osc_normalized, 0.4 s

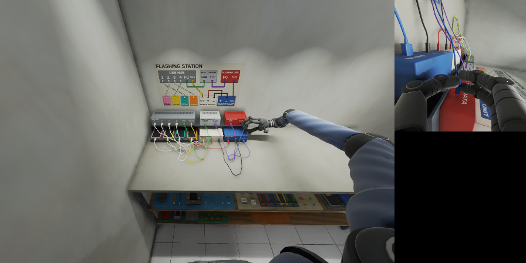R 874 -490 133, 21 96 -19, -2 20 98, 0, tips 0 -12 158, 15 5 159, -15 12 162. Base. Camera 141 -23 758, 75 -11 -65, -15 -99 -1

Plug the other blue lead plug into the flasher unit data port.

[0.034, 0.022, -0.007, 0.000, 0.000, 0.000, 1.00, 0.000, 0.000, 0.000, 0.000, 0.000, 0.000, 0.000, 0.000, 0.000, 0.000, 0.000, 0.000]
